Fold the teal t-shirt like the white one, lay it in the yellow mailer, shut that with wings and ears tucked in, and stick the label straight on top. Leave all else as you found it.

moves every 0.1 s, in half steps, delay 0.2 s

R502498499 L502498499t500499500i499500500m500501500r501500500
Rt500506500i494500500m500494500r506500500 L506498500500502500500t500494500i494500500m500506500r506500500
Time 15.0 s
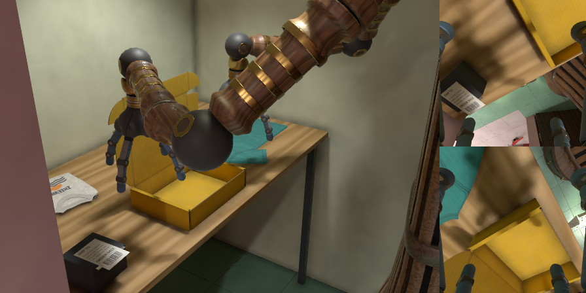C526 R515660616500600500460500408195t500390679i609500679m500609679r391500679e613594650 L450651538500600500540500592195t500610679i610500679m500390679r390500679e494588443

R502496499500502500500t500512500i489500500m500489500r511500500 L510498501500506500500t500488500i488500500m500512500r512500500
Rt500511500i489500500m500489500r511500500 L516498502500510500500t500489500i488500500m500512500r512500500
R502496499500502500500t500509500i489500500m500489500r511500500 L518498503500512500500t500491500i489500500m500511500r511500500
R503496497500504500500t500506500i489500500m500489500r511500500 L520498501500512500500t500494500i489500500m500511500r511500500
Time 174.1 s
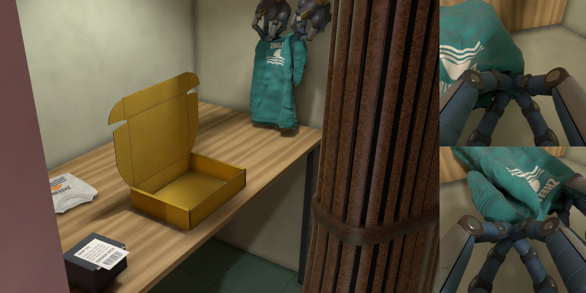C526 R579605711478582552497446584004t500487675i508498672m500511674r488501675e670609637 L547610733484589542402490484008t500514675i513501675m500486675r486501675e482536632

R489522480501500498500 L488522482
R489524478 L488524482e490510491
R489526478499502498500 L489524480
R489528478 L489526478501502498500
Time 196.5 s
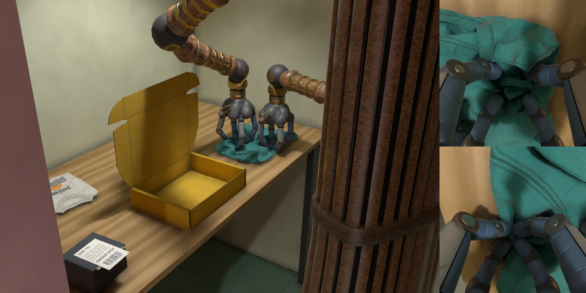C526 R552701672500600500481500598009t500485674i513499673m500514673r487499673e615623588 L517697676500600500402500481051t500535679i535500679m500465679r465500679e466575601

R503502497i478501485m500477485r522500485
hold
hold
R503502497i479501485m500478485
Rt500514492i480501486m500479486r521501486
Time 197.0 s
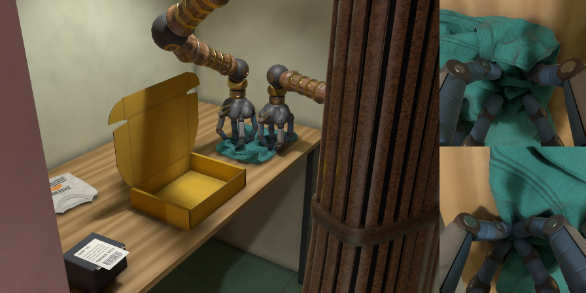C526 R552702672500600500481500598008t500486674i513499673m500513673r487500673e615623588 L517697676500600500402500481051t500535679i535500679m500465679r465500679e466575601

R503502497t500513492i480501487m500480487r520500487
Ri481501488
Rt500514492i479501486m500478486r521500486
Rt500515490i477501484m500477484r523500484
Rm500476484
R503504497t500516490r524500484
hold
R503502497
hold
Ri476501483r524500483
Rm500475483
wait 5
Lt500498500i498500500m500502500r502500500
Lt500492500i492500500m500507500r508500500
Lt500487500i487500500m500513500r513500500
Lt500497498i495500498m500504498r505500498
Lt500487493i480500490m500520490r520500490
Lt500478488i468500481m500531481r531500481
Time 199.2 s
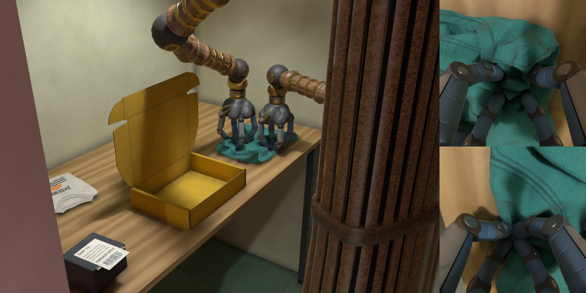C526 R552702672500600500481500598008t500486674i513499673m500513673r487500673e615623588 L517697676500600500402500481034t500526679i527500680m500473680r473500680e466575601

Lt500474486i465500478m500535479r535500478
Lt500483491i476500485m500523486r523500486
hold
Lr522500485
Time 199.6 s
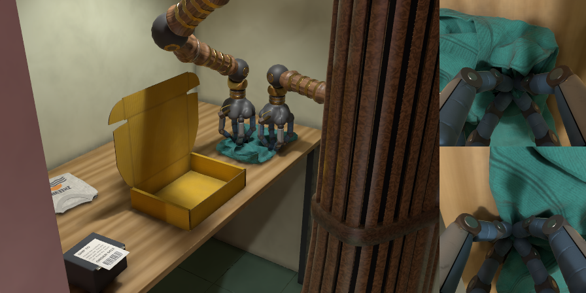C526 R552702672500600500481500598008t500486674i513499673m500513673r487500673e615623588 L517697676500600500402500481009t500515674i513501673m500487672r487500672e466575601

Lt500484490m500523484r523500484
Li476499483
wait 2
R503494497500502500500 L502490499500504500500
R503486497500504500500 L502482499500506500500
R503480497500504500500 L500476500500506500500
R503478497500504500500 L498474501500508500500e492480508
R504474495500504500500 L498472501500508500500
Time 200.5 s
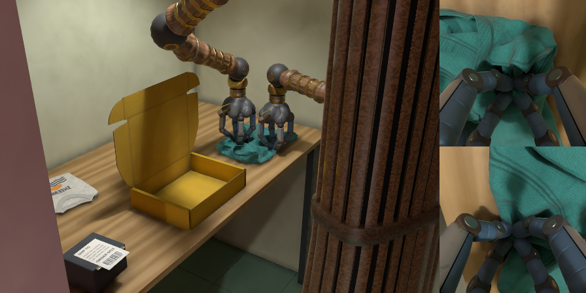C526 R553700672500600500483500599007t500486674i513499673m500513673r487500673e615623588 L517695676501600500401501484009t500515674i512501673m500487673r487500673e464573601

R504472493500504500500 L498472501499508502500
R506472493500504500500 L495472505499510502500
R506472493500506500500 L495470505500510500500
R504472493498506499500 L495470505500510500500
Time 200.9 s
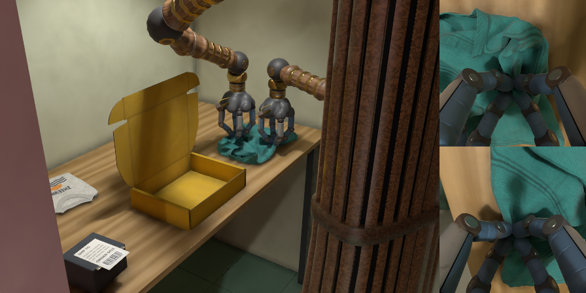C526 R553694671500600500486500599007t500486675i513499673m500513673r487500673e616623587 L516689677500600500400500491009t500515674i512501673m500487673r487500673e462569602

R505470491498506499500e498500499 L492470508500512500500
R508468486500506500500e512502501 L489470511500512500500
R511468482500506500500e515504498 L486470513500512500500
R510468480500506500500 L484468514500512500500
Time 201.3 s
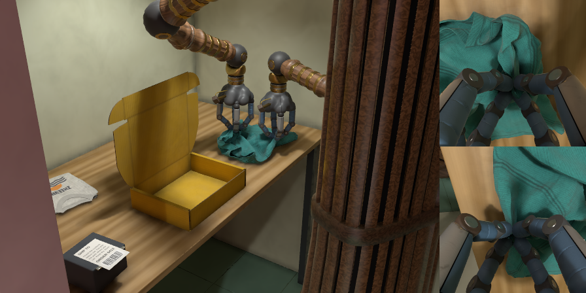C526 R553688670500600500490500600007t500486675i513499673m500513673r487500673e618623587 L514683678500600500400500499009t500515674i512501673m500487673r487500673e460565603

R513470477500506500500 L479470515500512500500
R511472474500506500500 L479472517500512500500
R512472472498506499500 L477474516500512500500e495476511
R511474474498506499500 L477476516500512500500
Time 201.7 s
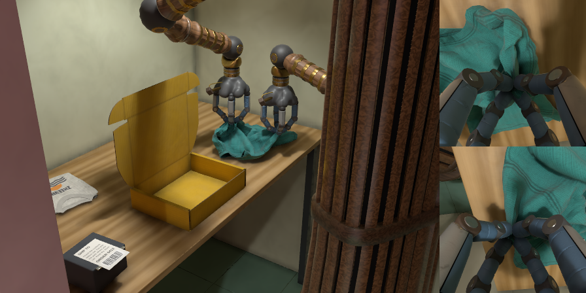C526 R555682667500600500494500600007t500486675i513499673m500513673r487500673e620623585 L510677682500600500400500507009t500515674i512501673m500487673r487500673e458562603

R513476475500506500500 L479480517500512500500
R511480474500506500500 L478482519502512501500
R513482475501506498500 L479486517502512501500
R515482475501506498500 L479488517499510502500
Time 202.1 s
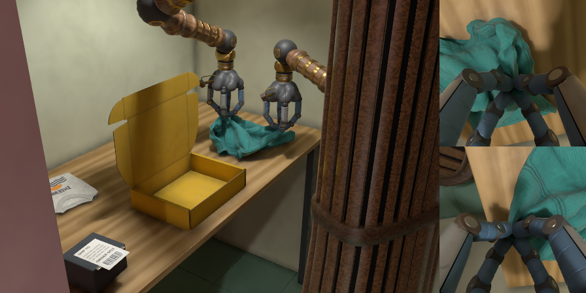C526 R557676661499600500500500600007t500486675i513499673m500513673r487499673e616622575 L504672686500600500402500517009t500515674i512501673m500487673r487500673e456557605

R513484475 L481488517499510502500
R513486477500504500500 L481488517500510500500
R513488477500506500500 L481490516502510501500
R513490477499506498500 L479492515502508501500
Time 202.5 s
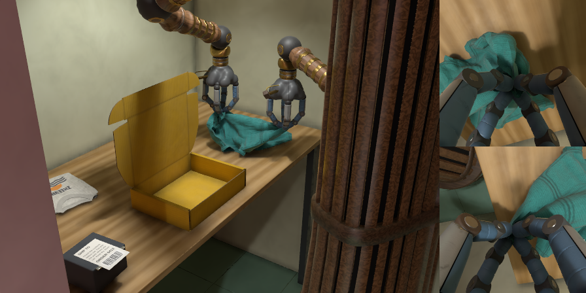C526 R559673656499600500503500600007t500486675i513499673m500513673r487499673e614621569 L500670690500600500403500525009t500515674i512501673m500487673r487500673e456555606

R514492479499504498500 L482494514500508500500
R512494480500504500500 L486494513500506500500
R511494484 L489496511501506502500e508494510
R509496490 Le506494508
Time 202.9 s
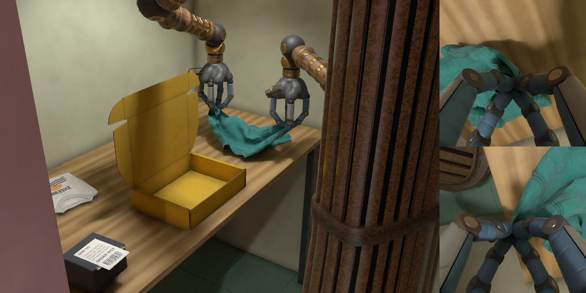C526 R561670651500600500506501600007t500486675i513499673m500513673r487499673e613619563 L496669693500600500405500531009t500515674i512501673m500487673r487500673e456554607

L500498500
L502498499500500500500
hold
hold
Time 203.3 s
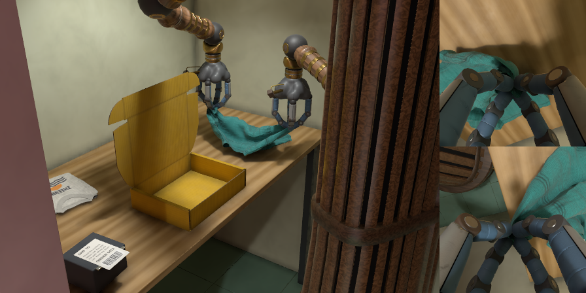C526 R563670649500600500508500600007t500486675i513499673m500513673r487499673e612618559 L494668695499600501406499534009t500515674i512501673m500487673r487500673e457553608

R502498499
hold
hold
R502498501
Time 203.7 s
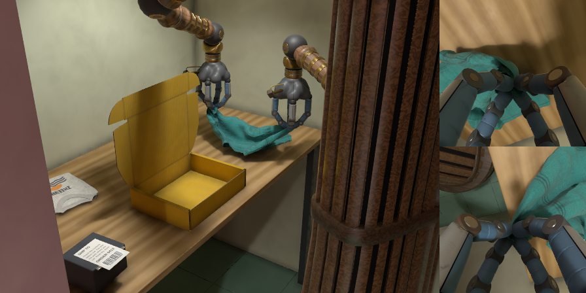C526 R563670649500600500508500600007t500486675i513499673m500513673r487499673e612618559 L494668695500600501406499534009t500515674i512501673m500487673r487500673e457553608

hold
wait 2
Rt500517489
hold
hold
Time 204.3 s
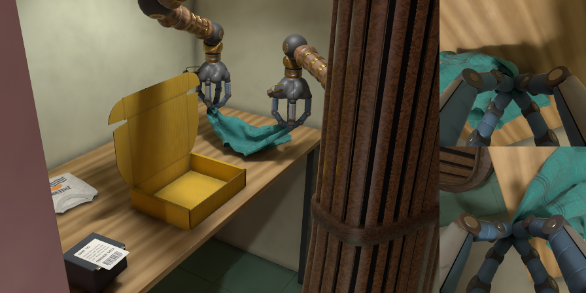C526 R563670650500600500508500600007t500486675i513499673m500513673r487499673e613618560 L494668695500600501406499534009t500515674i512501673m500487673r487500673e457553608

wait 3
Re491500502
Re475492491
Re461486483
Re453480481
Re451478480
